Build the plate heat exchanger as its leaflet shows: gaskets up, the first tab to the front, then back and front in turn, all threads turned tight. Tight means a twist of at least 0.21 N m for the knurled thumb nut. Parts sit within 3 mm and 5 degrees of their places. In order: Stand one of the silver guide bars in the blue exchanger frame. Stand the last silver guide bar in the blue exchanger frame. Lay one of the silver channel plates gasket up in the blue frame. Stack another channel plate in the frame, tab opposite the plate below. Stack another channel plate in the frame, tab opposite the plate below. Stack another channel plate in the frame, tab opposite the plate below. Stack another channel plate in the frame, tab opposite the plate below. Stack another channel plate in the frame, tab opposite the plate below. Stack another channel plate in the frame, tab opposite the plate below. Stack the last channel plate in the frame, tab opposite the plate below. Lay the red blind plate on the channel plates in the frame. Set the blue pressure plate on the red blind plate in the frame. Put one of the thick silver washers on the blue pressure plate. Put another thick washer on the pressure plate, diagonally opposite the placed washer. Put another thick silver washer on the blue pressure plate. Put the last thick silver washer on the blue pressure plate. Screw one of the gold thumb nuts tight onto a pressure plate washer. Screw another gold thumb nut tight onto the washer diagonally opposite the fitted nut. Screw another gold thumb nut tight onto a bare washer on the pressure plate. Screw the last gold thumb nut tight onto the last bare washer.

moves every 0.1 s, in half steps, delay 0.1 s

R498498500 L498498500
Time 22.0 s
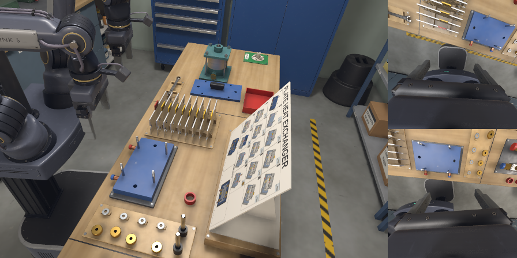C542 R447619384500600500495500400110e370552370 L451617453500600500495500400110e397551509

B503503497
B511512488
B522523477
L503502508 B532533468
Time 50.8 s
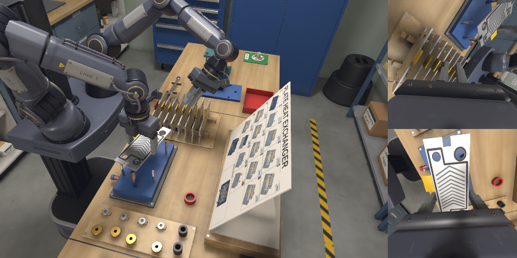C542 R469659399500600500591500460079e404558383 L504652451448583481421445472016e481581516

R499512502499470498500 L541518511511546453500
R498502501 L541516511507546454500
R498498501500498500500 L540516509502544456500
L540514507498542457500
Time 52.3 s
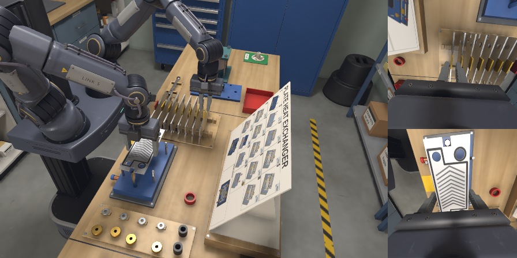C542 R469661399500600500597500477079e406559381 L520658453500600501403500523016e474574511

hold
L499500502
hold
R497502503 L498508501498500501500
R497508503 L500520500
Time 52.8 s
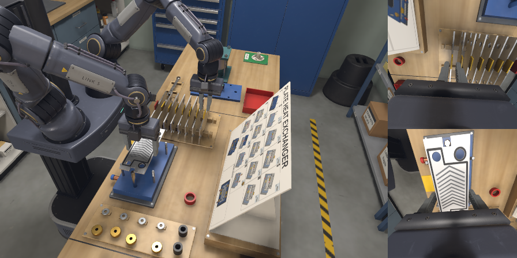C542 R469661399500600500597500477079e406559381 L520659453500600501403500523016e474574511

R498514501 L501532502
R498522501 L501538502
R498538501 L498528501
R499554502e537524479 L498518501
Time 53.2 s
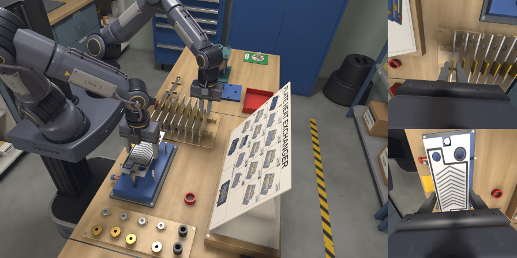C542 R469665399500600500597500477079e408560381 L520666453500600500403500524016e476576511

R499560502 L498506501
R498558501
R498542501
R498524501
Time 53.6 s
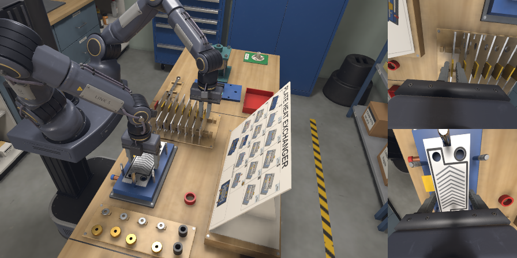C542 R469679399500600500597500477079e417566376 L520667453500600500403500524016e476576510

R497510503
hold
hold
R498498501
R498498501501500502513 L499498502500500500484
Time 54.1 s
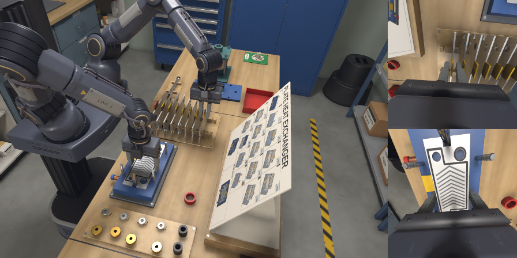C542 R469681399500600500597500476079e418566376 L520667453500600500403500524016e476576510

hold
hold
hold
L500498500
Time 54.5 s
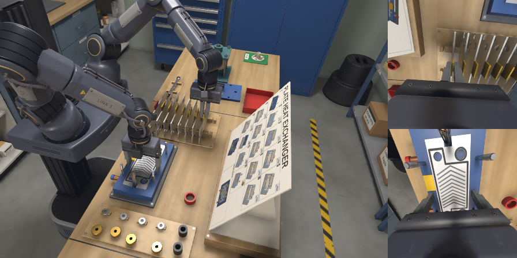C542 R469680399499600501597501476092e418567376 L520667453500600500403500524003e476576510

R498480501 L498480501
R499456502 L498456501
R499420502500504500500 L496420501
R499394502500508500500 L496392501
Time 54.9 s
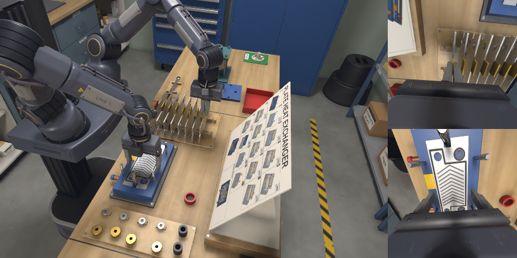C542 R469676399499600500597501476092e415565377 L520663453500600500403500523003e475575511

R498392507500524500500 L494390502501496502500
R500410513500542500500 L490412501500490508500
R501434516500556500500 L480448497502480520500
R499454519500562500500 L469474493503468532500
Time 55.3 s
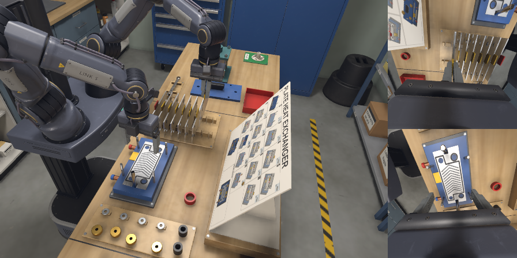C542 R469655400500600501592500460092e403558383 L519642453497600500402497520003e470570512

R500466521500564500500 L459494489502460541500
R500470521500564500500 L454500486500458544500
R498470521500564500500 L454502486497456545500
R497470520500562500500 L456500484492456544500
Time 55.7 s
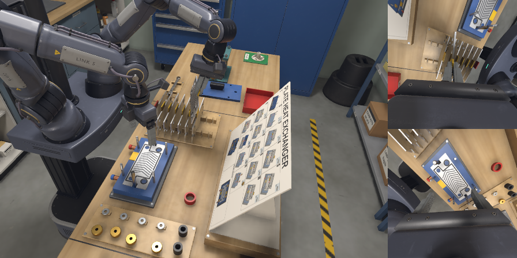C542 R469647404500600501564500423092e400555386 L511639451470595497405470493003e474575508

R497470520500562500500 L456500484488456543500
R500470521498564501500 L457498481483456542500
R500470521499562502500 L459496481480456539500
R500468521500562500500 L461496480478456538500
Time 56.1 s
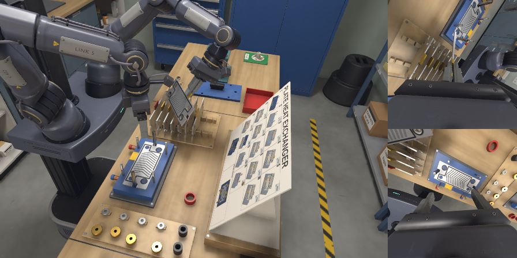C542 R469641408500600500523500403092e398554389 L502640447446581476426441469003e478578514

R498470521500556500500 L462496478473456537500
R498470521500546500500 L464496477471456536500
R502472527500530500500 L467496479468456532500
R503476530 L467494481465456529500
